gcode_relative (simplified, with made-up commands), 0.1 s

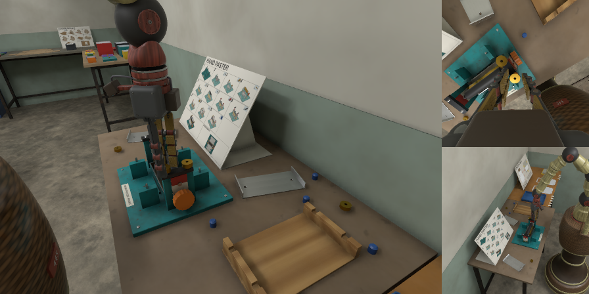R 430 89 142, -1 0 -100, -46 -89 0, 32. Base. Camera 388 -384 433, 30 82 -49, 93 -36 -3

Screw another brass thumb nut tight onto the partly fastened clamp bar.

G91 G1 X0.5 Y-0.6 Z0.6 A0.4 B0.2 C12.0 S32.1
